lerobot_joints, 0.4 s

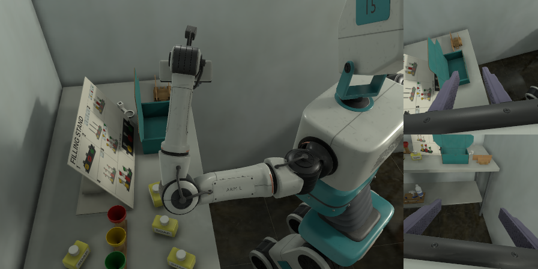R joints -42 32 86 134 -58 92 -37, 251 -365 229, 65 57 -50, 65 -76 -4, 128. L joints 90 63 -33 106 -77 102 7, 446 272 420, 52 -43 -73, -66 -75 -2, 52. Torso joints 321. Base. Camera -189 800 1041, 51 -48 -71, -68 -73 0
{"right_j1.pos": -42.0, "right_j2.pos": 31.7, "right_j3.pos": 86.2, "right_j4.pos": 134.3, "right_j5.pos": -57.8, "right_j6.pos": 92.3, "right_j7.pos": -36.8, "right_grip.pos": 100, "left_j1.pos": 90.3, "left_j2.pos": 63.3, "left_j3.pos": -33.0, "left_j4.pos": 106.1, "left_j5.pos": -76.9, "left_j6.pos": 101.9, "left_j7.pos": 7.0, "left_grip.pos": 40, "t1.pos": 321.1, "forward.pos": 0.0, "left.pos": 0.0, "turn_left.pos": 0.0}

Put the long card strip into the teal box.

{"right_j1.pos": -42.0, "right_j2.pos": 31.6, "right_j3.pos": 86.3, "right_j4.pos": 134.3, "right_j5.pos": -57.7, "right_j6.pos": 92.5, "right_j7.pos": -36.9, "right_grip.pos": 100, "left_j1.pos": 90.4, "left_j2.pos": 63.3, "left_j3.pos": -33.0, "left_j4.pos": 106.1, "left_j5.pos": -76.8, "left_j6.pos": 102.0, "left_j7.pos": 7.1, "left_grip.pos": 40, "t1.pos": 321.1, "forward.pos": 109.1, "left.pos": 0.0, "turn_left.pos": 0.0}
